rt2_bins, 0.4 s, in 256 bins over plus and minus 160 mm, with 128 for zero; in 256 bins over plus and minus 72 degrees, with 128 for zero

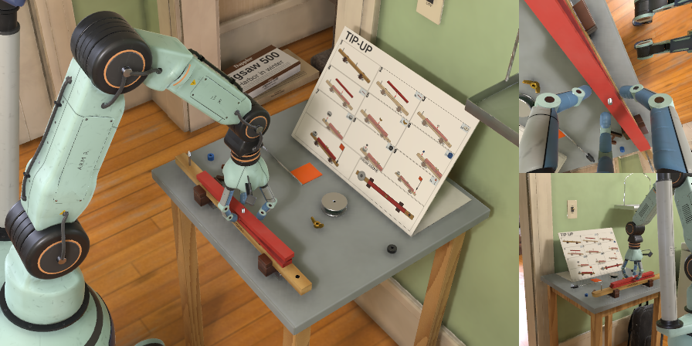R 365 89 76, 0 0 -100, -74 67 0, 48, tips 0 -32 147, 27 16 147, -27 16 147. Base. Camera 1 -1025 1274, 24 69 -68, 94 -33 0

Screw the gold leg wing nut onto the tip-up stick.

0 131 128 148 128 128 128 168 128 128 128 128 128 128 128 128 128 128 128 128
